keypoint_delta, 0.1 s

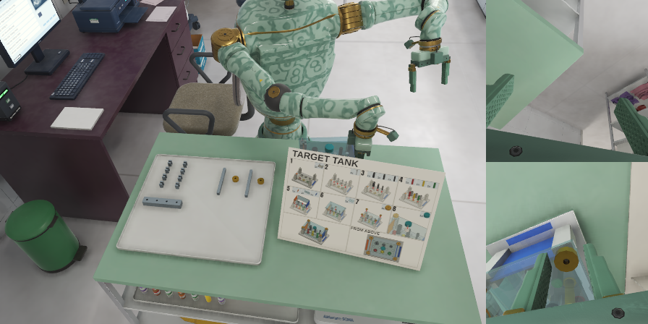R 307 943 866, 0 100 0, -20 0 -98, 36. L 574 825 1088, 10 92 -37, 96 0 28, 110. Base. Camera 1056, -6 73 68, 100 8 0

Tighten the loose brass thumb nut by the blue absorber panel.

R500500501499500499500500499 L500500500 B500500500
